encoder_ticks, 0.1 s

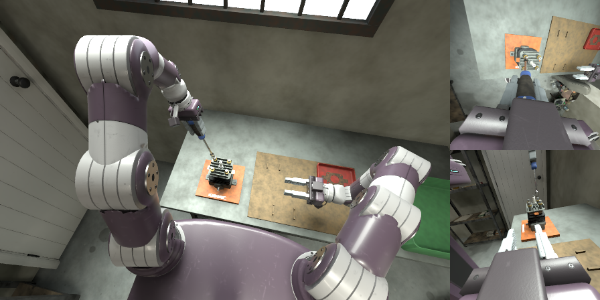R joints 31 84 3 91 -121 -87 1, 373 -152 979, 0 100 -8, 100 0 1, 40. L joints 12 20 21 95 21 51 -31, 445 205 1136, -3 -30 -95, -8 -95 30, 31. Torso joints 855. Base. Camera 12 14 1718, 54 11 -84, 21 -98 0
2397,3004,2084,3081,673,1064,2063,40,2183,2281,2290,3124,2291,2629,1694,31,855,0,0,2048

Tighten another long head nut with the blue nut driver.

2397,3004,2084,3081,673,1064,2063,40,2188,2286,2293,3121,2301,2630,1681,0,855,0,0,2048
